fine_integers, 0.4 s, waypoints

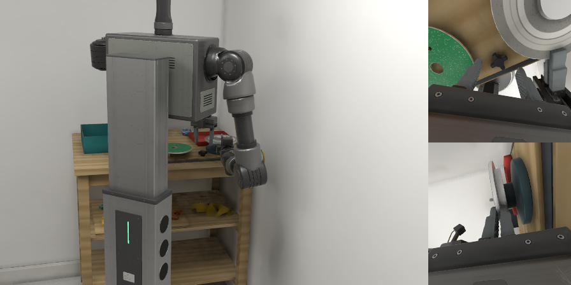R 522 -54 66, 87 50 0, 0 0 -100, 6. L 475 27 75, 3 0 -100, 3 -100 0, 62. Base. Camera -1404 -827 651, 89 38 -27, 40 -91 4
52202,-5380,6625,-14139,8153,-8186,574,47537,2716,7538,-31385,-404,-452,6241,0,0,0

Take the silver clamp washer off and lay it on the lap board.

52176,-5389,6680,-14130,8137,-8209,23,52672,1084,11495,-31067,3644,-6449,6241,-14,0,-1
